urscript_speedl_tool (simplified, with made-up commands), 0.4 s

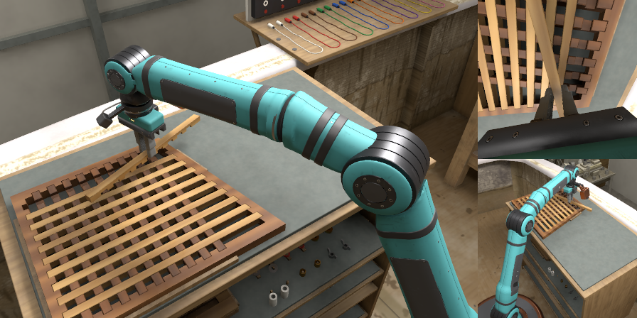R -239 693 798, 0 100 0, -80 0 60, 17. Camera 788, -1 67 74, 100 2 0

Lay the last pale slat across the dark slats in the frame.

speedl(in_tool([0.175, 0.130, 0.019, -0.01, 0.01, 0.59]), a=5)
rq_move(255)
